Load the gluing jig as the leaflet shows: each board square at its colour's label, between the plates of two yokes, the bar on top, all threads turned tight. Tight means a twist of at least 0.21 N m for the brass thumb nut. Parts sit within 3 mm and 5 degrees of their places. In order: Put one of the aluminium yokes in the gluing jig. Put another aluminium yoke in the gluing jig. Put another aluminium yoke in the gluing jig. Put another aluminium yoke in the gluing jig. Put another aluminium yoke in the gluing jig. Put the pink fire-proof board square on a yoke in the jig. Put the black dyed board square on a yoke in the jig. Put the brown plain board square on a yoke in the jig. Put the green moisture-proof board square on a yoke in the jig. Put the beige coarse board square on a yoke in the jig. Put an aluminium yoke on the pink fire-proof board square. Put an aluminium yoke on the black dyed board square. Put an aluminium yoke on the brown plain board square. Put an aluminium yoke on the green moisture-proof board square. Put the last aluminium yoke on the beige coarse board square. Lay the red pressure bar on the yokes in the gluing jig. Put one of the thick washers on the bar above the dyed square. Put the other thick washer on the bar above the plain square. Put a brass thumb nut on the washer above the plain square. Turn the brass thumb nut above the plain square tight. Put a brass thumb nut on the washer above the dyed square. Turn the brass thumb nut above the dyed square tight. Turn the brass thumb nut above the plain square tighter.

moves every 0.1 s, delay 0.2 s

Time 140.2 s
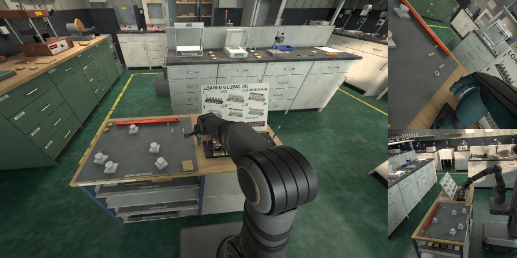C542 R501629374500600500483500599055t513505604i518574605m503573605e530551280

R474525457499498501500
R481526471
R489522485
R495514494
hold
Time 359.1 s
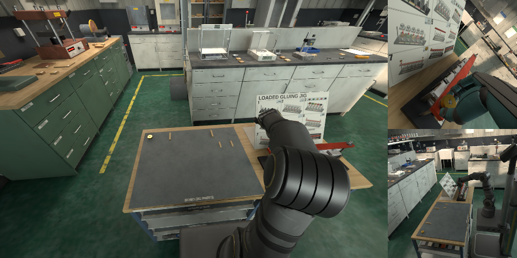C542 R592622360500600500598500518019t513524604i517557605m503554605e542549282

Rt502509497i500493498m500498499
R500499501500500500500t500502500i500499500m500499500
Rt500499500i500501500m500501500
R500499501t500499500i500502500m500502500
Rt501499500i500502500m500503500
Rt501498500i500503500m500503500
Rt501492500i500507500m500508500
Ri500506500
Ri500503500
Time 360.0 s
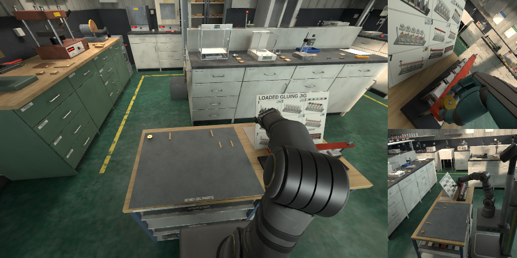C542 R592622360500600500598500518026t513520605i518560605m503558605e542550282

Rt500498500
hold
hold
R500496500
R500488500500499500500
R500481500500493500500
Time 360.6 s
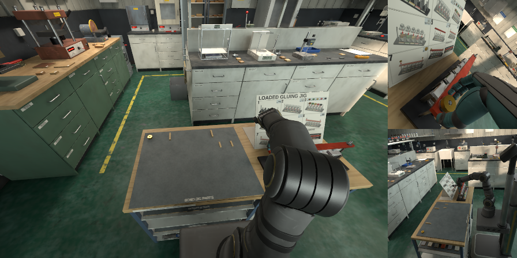C542 R592622360500600500598500518038t513514605i518565605m503565605e542550282

R501483501500480500500
R501488501500467500500
R501493500500458500500
R500495499500455500500
R500496500500455500500
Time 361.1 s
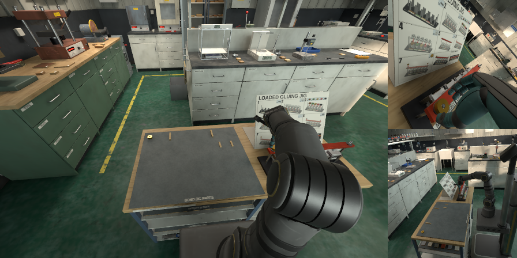C542 R592616360499600500589501546038t513514605i518565605m503565605e541548276

R500497500500455500500
R501496500500455500500
R501496500500454500500
R501496500501454500500
R500496502501454500500
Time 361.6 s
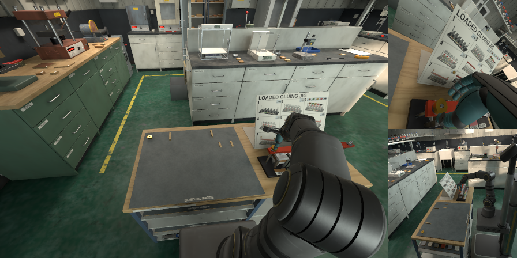C542 R592615359499600499544501590038t513514605i518565605m503565605e542548272

R500496501501454500500
R500495501501455500500
R500496500501459500500
R500497501501467500500
R500498500500479500500
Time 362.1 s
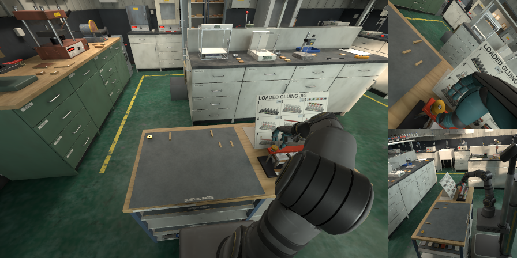C542 R592613360500600500482500598038t513514605i518565605m503565605e547549280

R500499501
hold
hold
R500500500
hold
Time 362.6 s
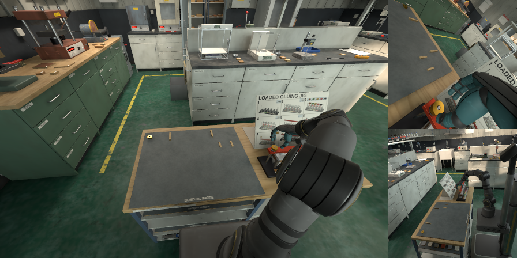C542 R592612360500600500464500593038t513514605i518565605m503565605e549551284

B499507500
B497520500
B495536500
B493550500
R498499500500500500500 B492558501
B491560501
B491556501
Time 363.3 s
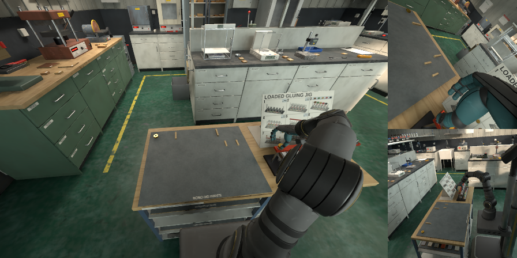C542 R590614356500600500463500593038t513514605i518565605m503565605e544553279

B493546500
B495532500
B498515500
hold
hold
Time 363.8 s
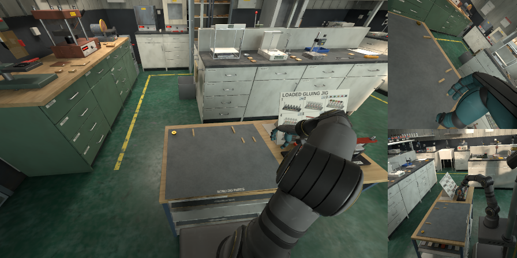C542 R590614355500600500465500593038t513514605i518565605m503565605e547553279

hold
hold
hold
hold
R491497504
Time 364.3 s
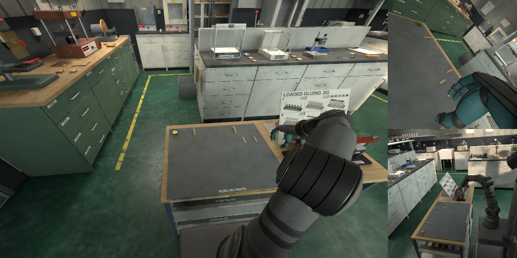C542 R592614355500600500465500593038t513514605i518565605m503565605e549553280

R479495508
R462496514
R448500518
R439504520
R434507521
R432508520
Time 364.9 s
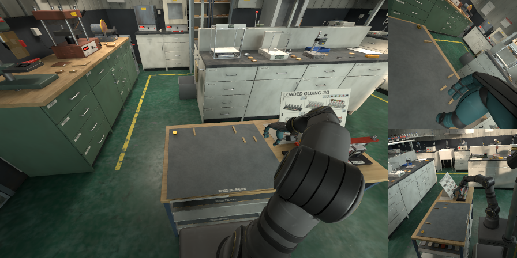C542 R577614361500600500465500594038t513514605i518565605m503565605e544551276

R431509521
R432510521
R433511522
R434512523
R434512525
